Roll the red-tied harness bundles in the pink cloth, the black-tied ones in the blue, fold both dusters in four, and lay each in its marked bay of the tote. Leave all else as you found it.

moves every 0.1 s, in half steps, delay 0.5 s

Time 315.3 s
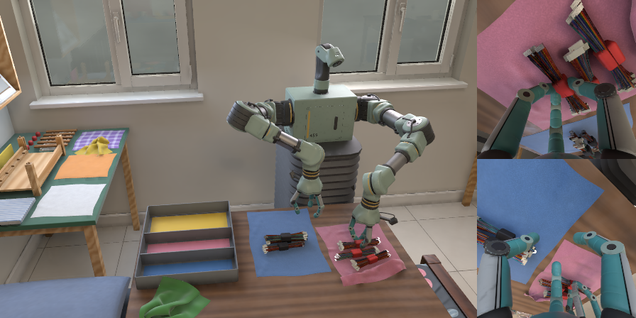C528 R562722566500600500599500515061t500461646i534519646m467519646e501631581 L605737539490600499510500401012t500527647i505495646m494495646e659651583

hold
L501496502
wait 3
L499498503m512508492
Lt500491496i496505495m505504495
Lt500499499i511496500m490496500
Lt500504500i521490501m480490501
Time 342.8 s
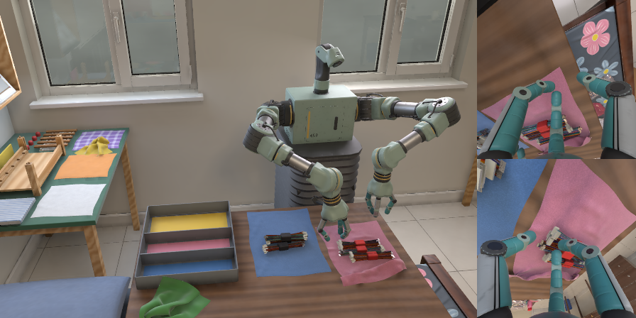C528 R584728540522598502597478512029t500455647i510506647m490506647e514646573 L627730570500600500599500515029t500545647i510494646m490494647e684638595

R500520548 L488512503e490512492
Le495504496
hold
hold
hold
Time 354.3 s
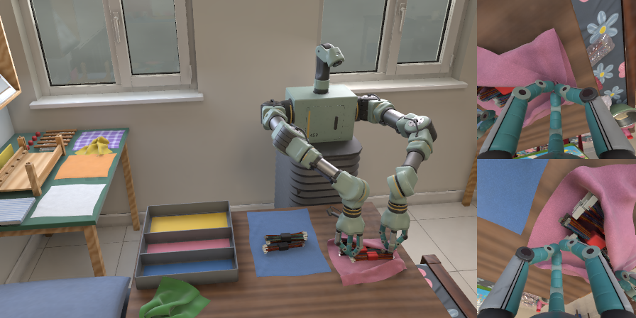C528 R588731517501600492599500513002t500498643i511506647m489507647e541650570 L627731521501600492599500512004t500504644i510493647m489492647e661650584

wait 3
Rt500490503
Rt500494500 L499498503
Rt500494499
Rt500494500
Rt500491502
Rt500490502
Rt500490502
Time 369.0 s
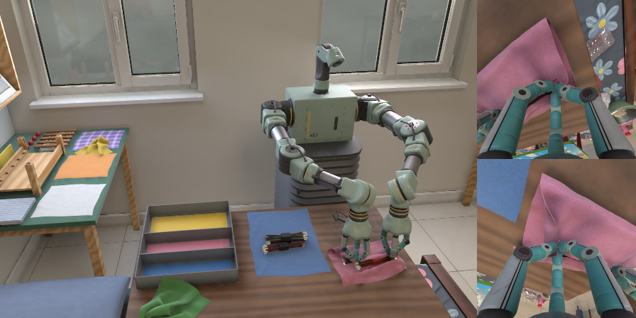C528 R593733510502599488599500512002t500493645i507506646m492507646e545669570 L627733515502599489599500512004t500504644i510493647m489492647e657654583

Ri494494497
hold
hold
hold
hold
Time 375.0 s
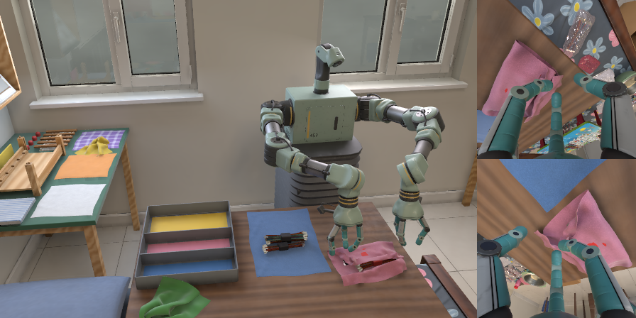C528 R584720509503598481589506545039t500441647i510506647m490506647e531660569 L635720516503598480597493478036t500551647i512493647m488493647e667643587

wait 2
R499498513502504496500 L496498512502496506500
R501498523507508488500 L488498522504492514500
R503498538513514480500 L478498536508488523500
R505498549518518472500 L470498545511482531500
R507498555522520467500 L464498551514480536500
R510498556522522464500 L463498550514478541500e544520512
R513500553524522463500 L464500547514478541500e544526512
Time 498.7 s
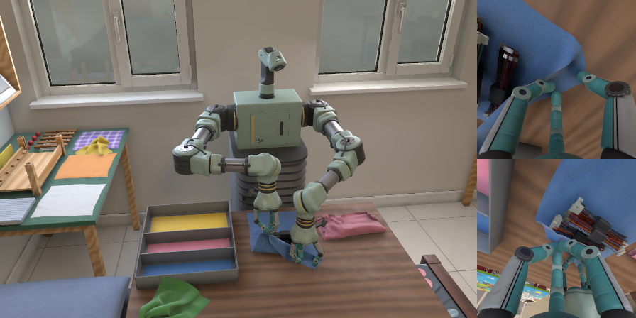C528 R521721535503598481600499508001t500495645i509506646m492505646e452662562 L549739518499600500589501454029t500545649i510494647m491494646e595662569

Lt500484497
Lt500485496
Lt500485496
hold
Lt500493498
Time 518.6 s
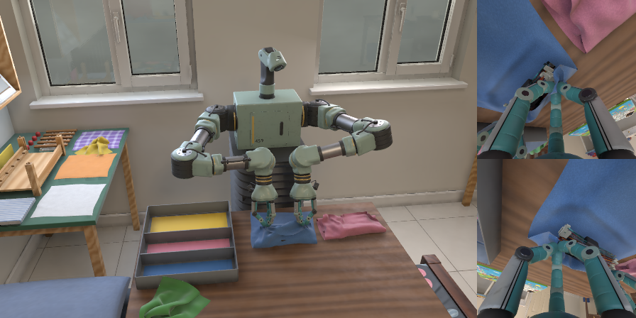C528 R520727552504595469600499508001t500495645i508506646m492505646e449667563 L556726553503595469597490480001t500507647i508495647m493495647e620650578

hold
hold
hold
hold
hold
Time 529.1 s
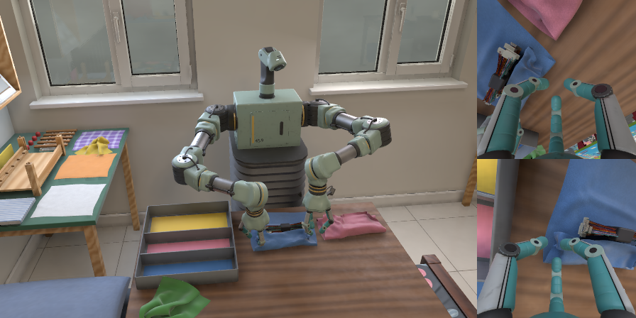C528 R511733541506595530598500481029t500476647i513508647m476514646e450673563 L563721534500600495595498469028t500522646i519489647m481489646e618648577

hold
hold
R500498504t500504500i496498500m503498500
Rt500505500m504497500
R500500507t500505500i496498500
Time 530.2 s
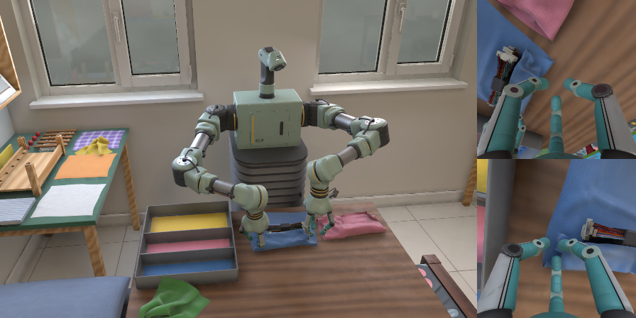C528 R512736542506595530598500481019t500481647i509505647m479512647e450675564 L563721533500600500593500464028t500522646i519489647m481489646e617648576

Rt500505500m504497500
Rt500506500i497498499m504497500
Rt500506499m505497500
Rt500507499m505497500
Rt500508498m505497499
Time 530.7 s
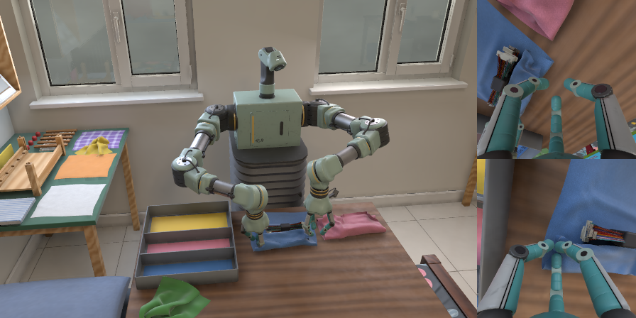C528 R512736543506595530598500481006t500488647i503502648m485509647e449675564 L563721533500600500593500464028t500522646i519489647m481489646e617648576

Rm506497499
Rt500507498m506497499
Rm506497499
Rm507496499
Rt500506498m508496498
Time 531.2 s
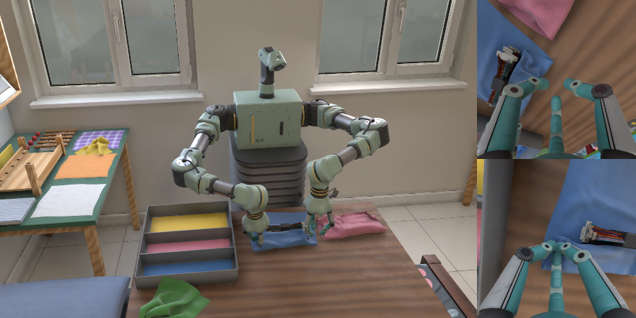C528 R512736543506595530598500481000t500493648i503504649m490505647e449675564 L563721533500600500593500464028t500522646i519489647m481489646e617648576

Rm509496498
Rt500511495i489490493m512494493
Rt500520488i478484483m523488484
Rt500528481i469479472m532483473
Rt500530479i467478468m534482470
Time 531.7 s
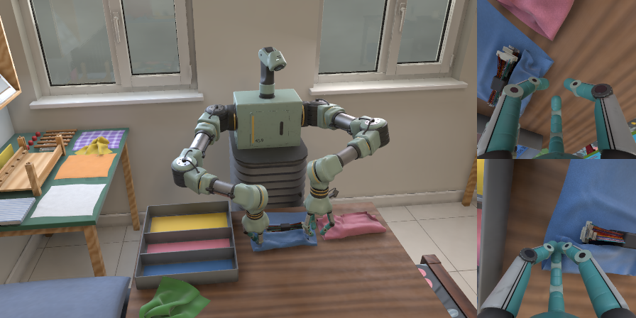C528 R512736543506595530598500481000t500494649i504505649m491504649e449675564 L563721533500600500593500464028t500522646i519489647m481489646e617648576

Rt500529480
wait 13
R499496503
R499494503
R500490500
R499486498
R500482496
R500480496498498501500
R500480493494496499500
R502480492490494499500
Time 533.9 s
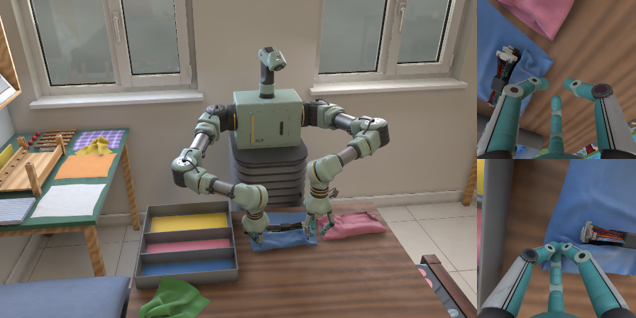C528 R512736543506595530598500481000t500496648i502506649m493503649e449675564 L563721533500600500593500464028t500522646i519489647m481489646e617648576

R500478488487492499500
R500476486486490500500
R499478487487492499500
R500482488490494499500t500499498i501497498m503499498
R500488493494496499500i502497498
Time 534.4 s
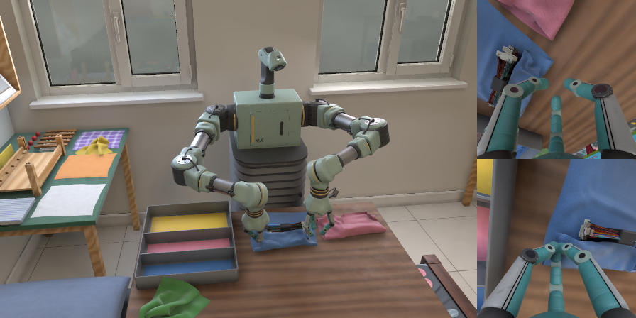C528 R512733541506595529598500482000t500496648i502506649m493503649e449673563 L563721533500600500593500464028t500522646i519489647m481489646e617648576

Rt500499498m503499498
Rt500505497i496495496m507496496
Ri494495496
Rm507497496
hold
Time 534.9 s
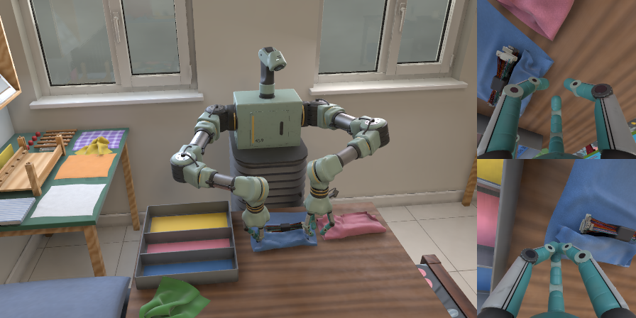C528 R512729538505598521599498487000t500493648i505505648m492503649e449670563 L563721533500600500593500464028t500522646i519489647m481489646e617648576

R500496500497500499500t500503498i497497497m505498496 L499500506501496502500t500502500i502499500m498499500
R501492497496498500500t500493499i505502499m497503498 L499504513506490501500
R500486493491496501500t500486499i515507499m487508499 L496512524508480502500
R500480488488494500500t500485499i517509500m485510500 L496518534513470501500
R500478486486492500500t500486500 L494524539515464502500
R501478483483490499500 L494526539518460503500
R501480483483490499500i503501500m498502500 L494526535518458503500
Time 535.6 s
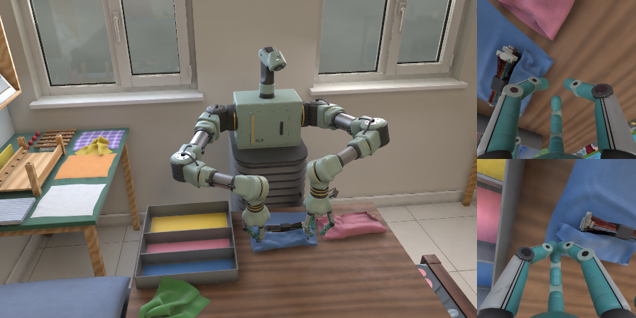C528 R512729538505598520599497488000t500492647i505505647m492503647e449670563 L563721533500600500594500465031t500524646i520488647m480488646e617648576

R501482483483490499500 L493526530518458503500
R500484486484490501500t500501500 L494526528515462502500
R501486487487492501500m501500500 L495526522513472501500
R501488490489492502500 L496526519508480502500
R501490490491494501500 L495526515507484500500
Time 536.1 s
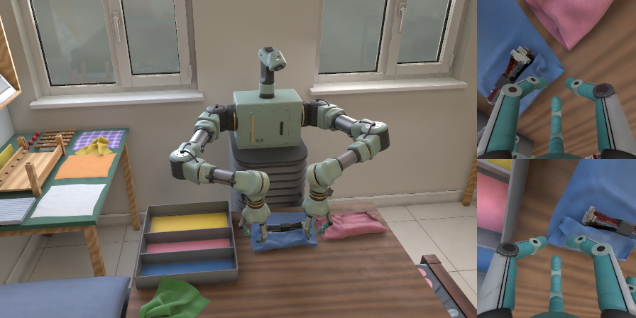C528 R512726534504599512600496494036t500474646i522514647m477512647e448667563 L562725540497599510599504487032t500524646i521488647m479488647e618652576

R502492492492494503500 L496524512504488500500
R502494492494494502500 L497522509504490500500
R503494493 L500518507
R501496494497496499500 L500518507
L500516504
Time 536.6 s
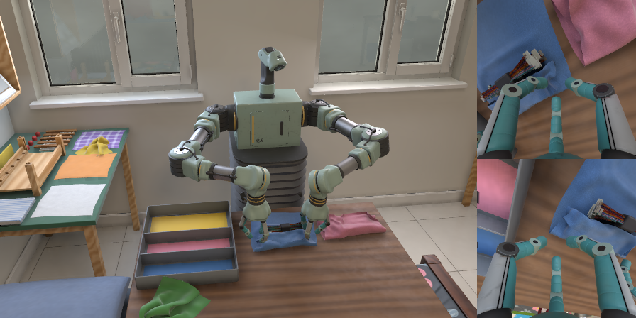C528 R512724531504600503600496500035t500475646i522513647m478513647e448665563 L560731544493598518599505509032t500524646i521488647m479488647e619658576

R501498497500496500500 L500514504
L499510503
R499498498 L499506503
hold
hold
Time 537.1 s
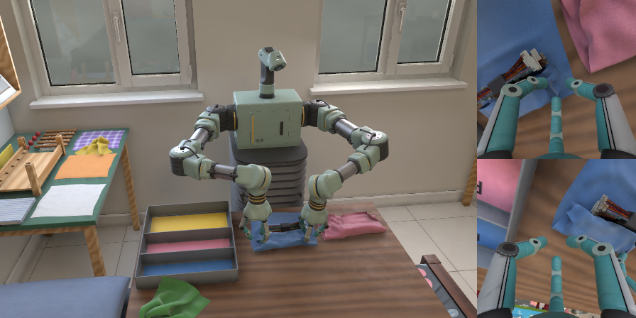C528 R512723529503600500600497503035t500475646i522513647m478513647e449664563 L560736545493598519599505512032t500524646i521488647m479488647e619661576

hold
L499500503t500496500i497502500m503502500
L498500504t500495500i496503500m504503500
hold
L495500503t500495500i496503500m504503500
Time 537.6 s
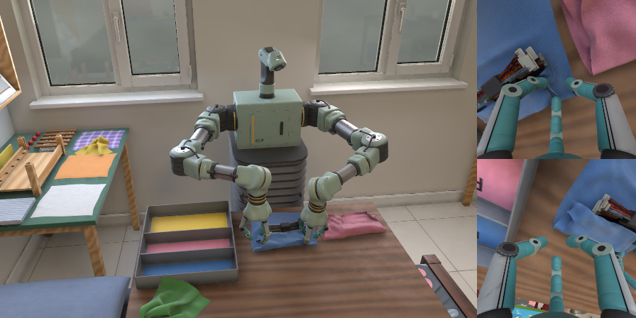C528 R512723529503600501600497504035t500475646i522513647m478513647e449664563 L560737545493598519599505512032t500524646i521488647m479488646e619662576

L495500503t500495500i496502500m504502500
L493500504t500495500i496502500m504502500
L495500503t500495500i495502500m504502500
Lt500495500i495502500m504502500
Lt500495500i495503500m505502500
L499498503t500495500i495503500m505503500
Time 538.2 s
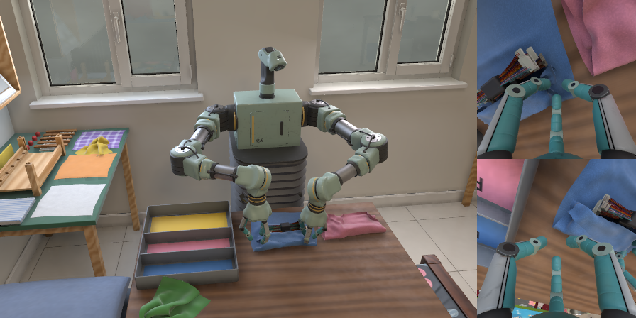C528 R512723529503600501600497504035t500475646i522513647m478513647e449664563 L559737545493598519599505512018t500516647i515492647m485492647e618662576

Lt500495500i495503500m505503500
Lt500495500i495503500m505503500
Lt500495500i495503500m505503500
Lt500494499i494504499m506503499
Lt500493499i493504499m507504499
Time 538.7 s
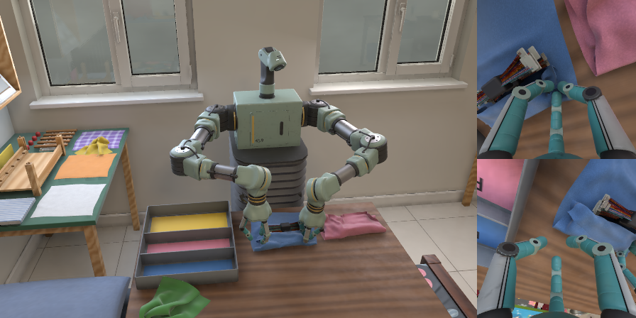C528 R512723529503600501600497504035t500475646i522513647m478513647e449664563 L559738546493598519599505512004t500509647i509495647m491495647e618663576

Lt500494497i493505496m507504496
Lt500485492i482511488m517511488
Lt500476485i472517477m528517478
Lt500471480i466520469m533520470
Lt500472481
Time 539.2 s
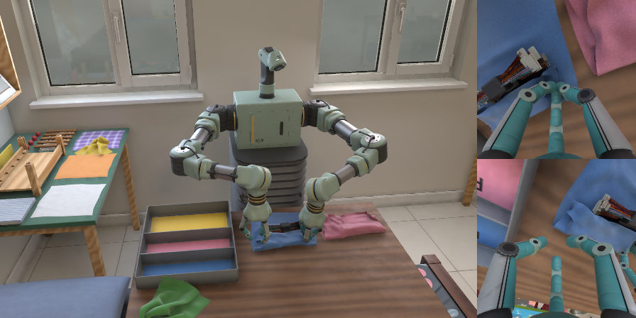C528 R512723529503600501600497504035t500475646i522513647m478513647e449664563 L559738546493598519599505512000t500506649i506496649m494496649e618663576

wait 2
L499496503
L501494502
L500488500
L500484500
L500480500497498499500
L499478498
L501476497493500497500
L501474494492500498500
L502474492491500497500
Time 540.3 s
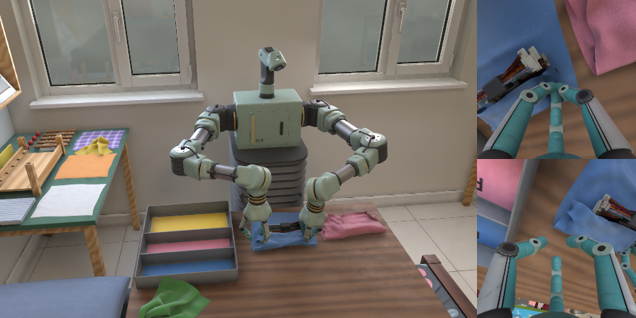C528 R512723529503600501600497504035t500475646i522513647m478513647e449664563 L559736545493598519599505512000t500504648i505496648m495496648e618662576

L501474490491500497500
L501476490
L501478490493500497500t500500499i499502498m502501499
Li499501499m501501499
Lt500500498i499501498
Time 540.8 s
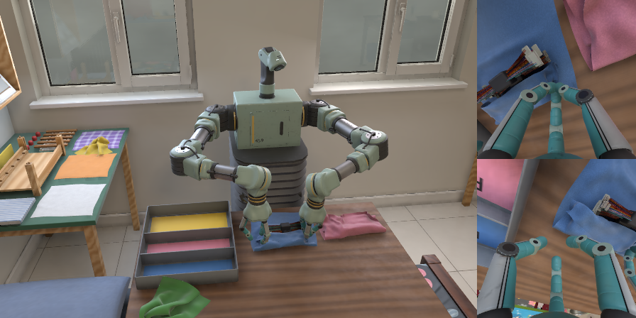C528 R512723529503600501600497504035t500475646i522513647m478513647e449664563 L559733544494599515599504512000t500504648i505496648m495496648e618659576

Lt500498498i496502497m503502497
Lt500496498i495503497m505503497
Lt500495497i493504496m507504496
hold
R503496505498496501500t500491500i508504500m492505500 L502496503t500497498i495503497m505503497
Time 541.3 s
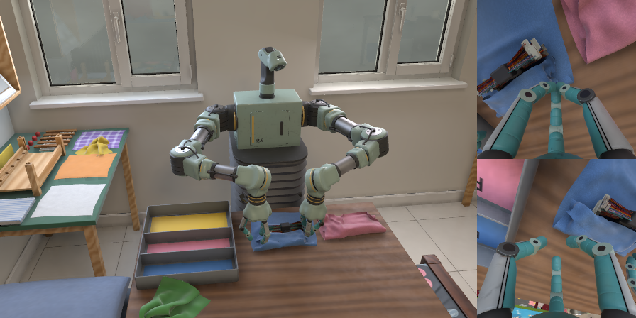C528 R512723529503600501600497504035t500475646i522513647m478513647e449664563 L559729542496599512599503512000t500507648i507495648m493495648e618656576

R506494510498488501500t500487500i511506500m489506500 L507492503497500499500t500505499i503498498m497498498
R512490516498478501500 L512488504496500500500t500514500i511494499m489493499
R518486521498466501500 L519484504493500500500t500515500i513492500m487492500
R524484527498456501500i502501500 L524480504490500499500t500512500i511493500
R527484530498452501500 L525478503490500499500i506496500m494497500
R528486532498450501500 L528478503488500500500
R528488532498450501500 L527480504488500500500i501500500
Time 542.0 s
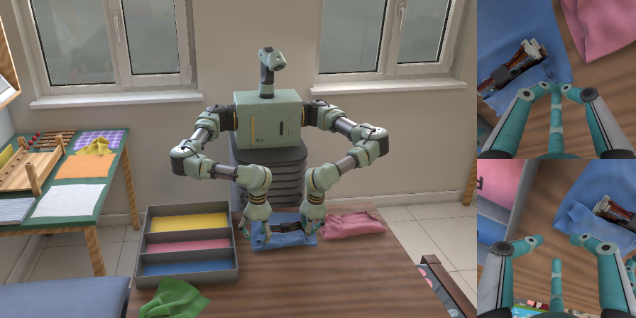C528 R513723530502600500599498511057t500463646i532518647m469518647e449663563 L560729542496599510599503512012t500515646i511493646m489493646e619656576

R529490534498448501500 L527482504488498500500t500499500i500501500
R528492532497448502500 L525482503490498499500
R528492532497448502500 L525482503490500499500
R528494532497448502500 L524482504490500499500
R526494533498448501500 L525484505490500499500
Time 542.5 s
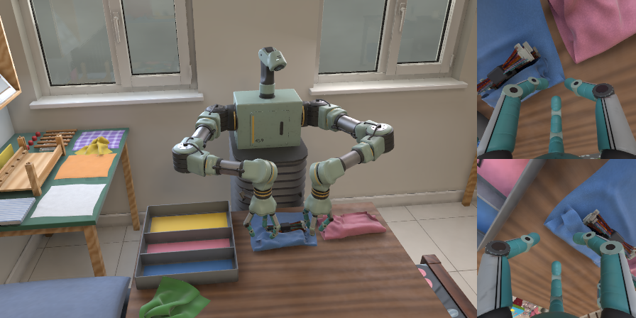C528 R518720535501600500591499542060t500462646i533519647m467519647e452660562 L565725542496600503599504512030t500523646i520488647m480488646e625653579

R527496535498448501500 L525486505490500499500
R527496535498448501500 L523486507490500499500
R528496532498448501500 L522488505490500499500
R528498532498448501500 L522490505488500500500
R529498534498450501500 L522490505490498499500
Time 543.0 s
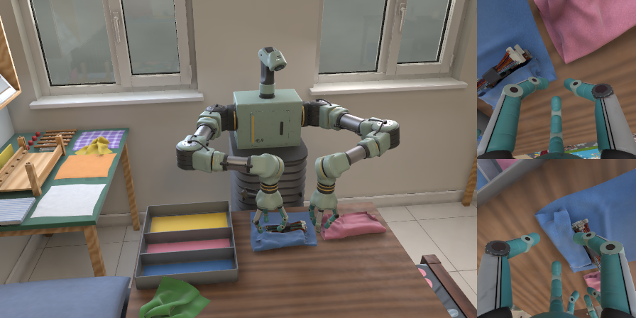C528 R523720541500600498573501568060t500462646i533519647m467519647e455657561 L570723542496600497599504512029t500522646i519489647m480488646e630651583

R528500537497450502500 L522492505491500501500
R530502540497450502500 L523492507491500501500
R533504541497448502500 L523494507491500501500
R534508542498448501500 L523492507491498501500e525496520
R533510541498448501500 L522492505491498501500
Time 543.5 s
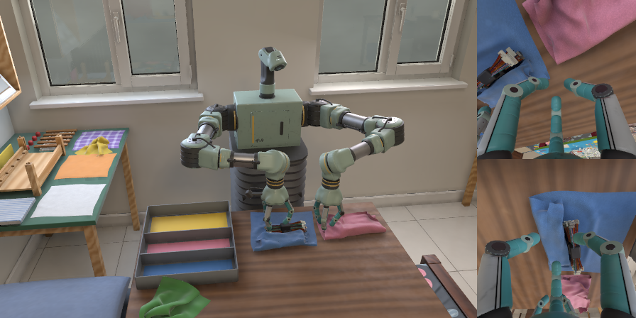C528 R529719547500600497543502590060t500462646i533519647m467519647e459655560 L575721543496599489599505512029t500522646i519489647m480488646e635651586

R529514538498448501500 L522494505
R525516532497448502500 L518494505492500503500
R519516526497448502500 L515496505491500501500
R512520519498456501500 L509496503491500501500
R505524511498472501500 L507496503493500500500
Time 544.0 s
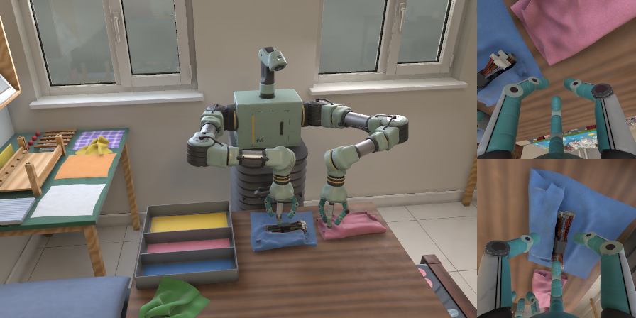C528 R536721555500600496509504599060t500462646i533519647m467519647e465654560 L580720544495599484599507512029t500522646i519489647m480488646e640650590

R502530506500486500500 L504498502
R499534503 L504498502496500500500
R499532503500498500500
R498528501 L502496503497500499500
R499522503 L499496503497500499500
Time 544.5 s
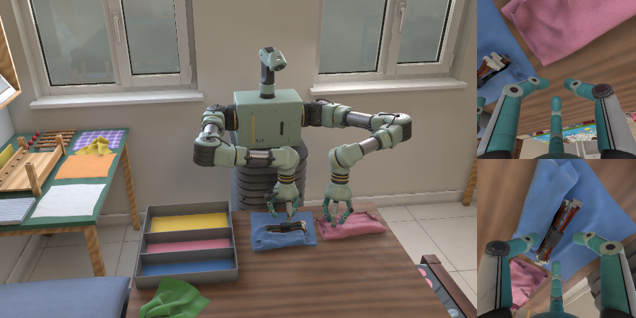C528 R539725559500600494481506598060t500462646i533519647m467519647e469655559 L582719544495598479599508512029t500522646i519489647m480488646e644650593

R498514501
R498508501
hold
hold
hold
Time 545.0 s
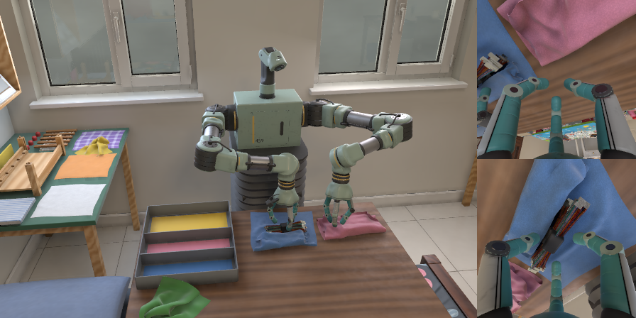C528 R539731559500600494479506598060t500462646i533519647m467519647e470659559 L583719544495597477599508512029t500522646i519489647m480488646e645650594

R497498502
hold
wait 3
R497498502
L497496502
hold
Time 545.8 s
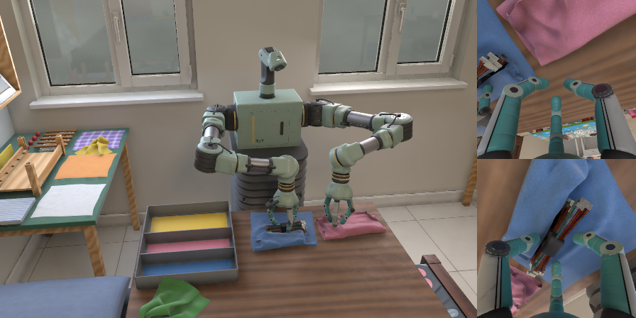C528 R539732559500600494479506598060t500462646i533519647m467519647e470660559 L583719544495597477599508512029t500522646i519489647m480488646e645651594

hold
R498498501
hold
Rt500503501i496498500m504498500
Rt500504501m505497500
R498498501t500504500i496497500
R498498501502500499500t500506500i496497500m505497500
Rt500506500i496497500m505497500
R498498501503500501500t500505500i496498500m505497500
R498498501503500501500t500506500i496498500m505497500
R498500501503500501500t500506500i496498500m505497500
R498500501503500501500t500505500i496498500m505497500
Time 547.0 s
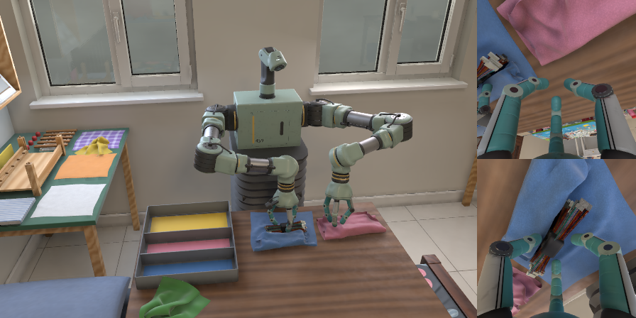C528 R539732559500600494479506598051t500466647i529517647m472516647e470660559 L583719544495597477599508512029t500522646i519489647m480488646e645650594

R498500501503500501500t500506500i496498500m505497500
R497498499503500501500t500501500i496498500m505497500
Ri496498500m505497500
Ri495497500m506496499
Rm506496499
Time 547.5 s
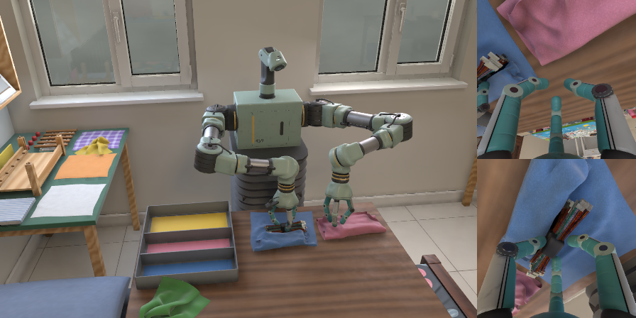C528 R539733558500600496479504598034t500475647i523513647m479512647e470660559 L583719544495597477599508512029t500522646i519489647m480488646e645650594

Ri495497500m506496499
Ri495497499m506496499
Ri495496499m506495499
Ri495496499m506495499
Rm506495499
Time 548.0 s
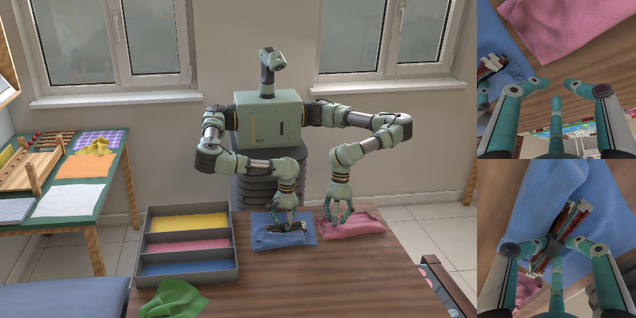C528 R539733558500600498479502598026t500475647i518511647m485510647e470660559 L583719544495597477599508512029t500522646i519489647m480488646e645650594

R499496503i496497500m506495499
R499492503i495497500m506495499
R499486503i495496499m505495498
R499480506i494496499
R497480509502502499500i495496499
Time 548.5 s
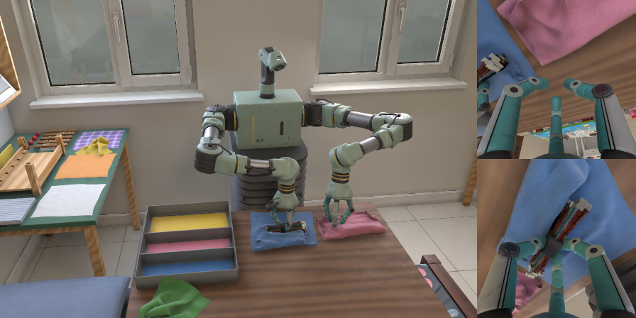C528 R539733558500600498479502598020t500474648i513508647m490508648e470660559 L583719544495597477599508512029t500522646i519489647m480488646e645650594

R494484516t500505498i498498498m504495497
R490490525502506499500t500510497i493495495m510492494
R487496535500506500500t500514494i488492491m515489490
R484498541500506500500t500517494i485490490m518488488
R483500540500506500500
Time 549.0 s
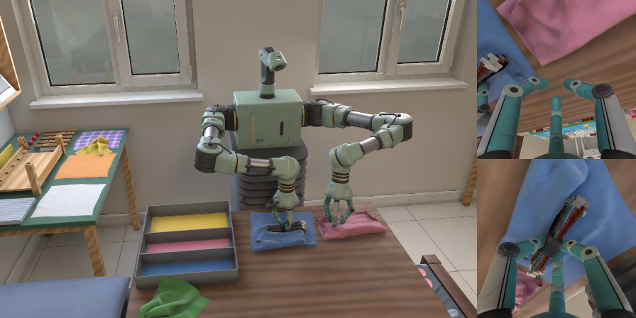C528 R539731559500600498479502598015t500472648i508506648m493506648e470659559 L583719544495597477599508512029t500522646i519489647m480488646e645650594

R486498533t500516494m516488488
hold
hold
hold
hold
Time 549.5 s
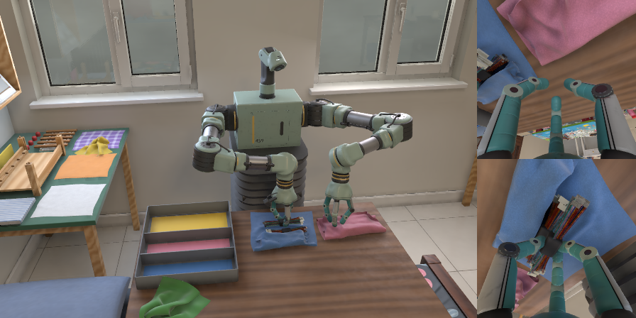C528 R537730565500600498482502598012t500474648i507505646m496506647e468659559 L583719544495597477599508512029t500522646i519489647m480488646e645650594

R500502507500504500500
R500506512500506500500
R503514519500510500500
R504518521499512498500
R504522517499512498500
R502522511
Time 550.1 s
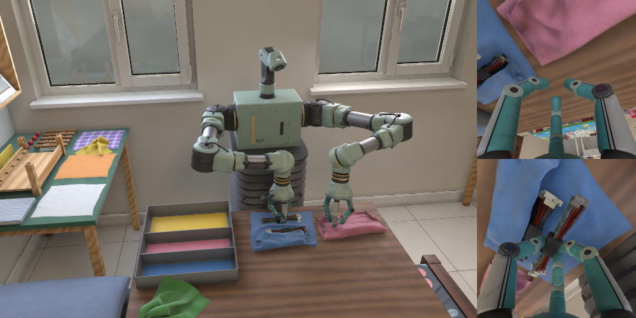C528 R536730567500600498484502599011t500474648i507505646m496506647e467659559 L583719544495597477599508512029t500522646i519489647m480488646e645650594

R500524504
R499522503500502500500
R499516503
R499510503
R500504500
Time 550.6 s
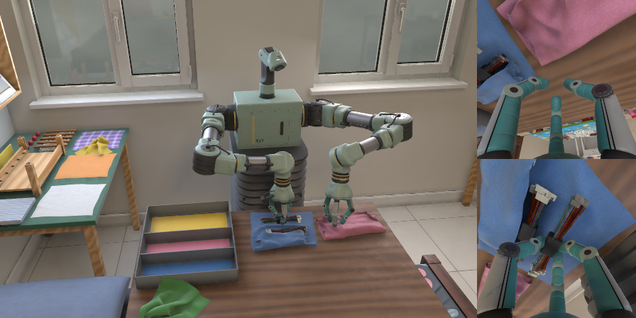C528 R537733570500600498490502599011t500474648i507505646m496506647e469663559 L583719544495597477599508512029t500522646i519489647m480488646e645650594

R499500498
R500498496
R498498494
R499498491
R500498488
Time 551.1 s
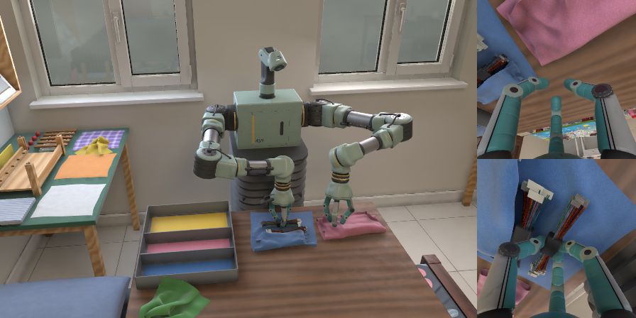C528 R537737570500600498492502600011t500474648i507505646m496506647e469666559 L583719544495597477599508512029t500522646i519489647m480488646e645650594

R500498486
R500498486
R501496483
R501496483
R501496480
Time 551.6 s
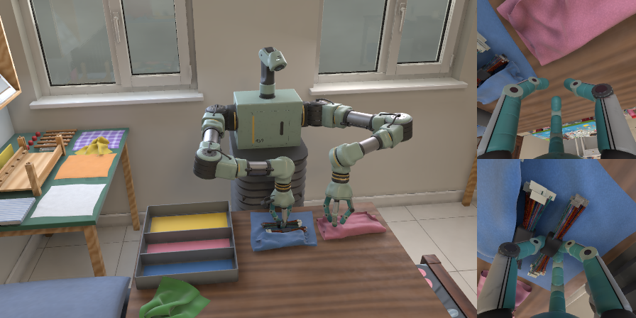C528 R537738568500600498492502600011t500474648i507505646m496506647e469666559 L583719544495597477599508512029t500522646i519489647m480488646e645650594

R501498480
R501498483
R500498486
R499498491
hold
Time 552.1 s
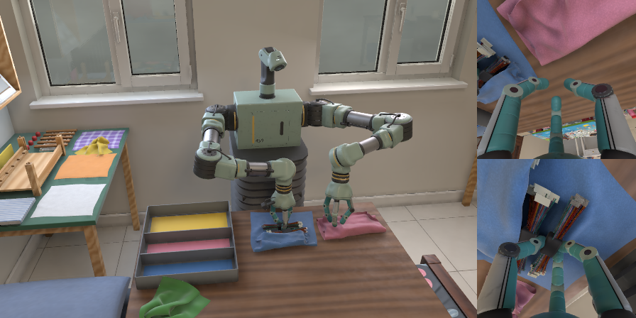C528 R538738565500600498492502600011t500474648i507505646m496506647e469665559 L583719544495597477599508512029t500522646i519489647m480488646e645650594

hold
hold
hold
hold
hold
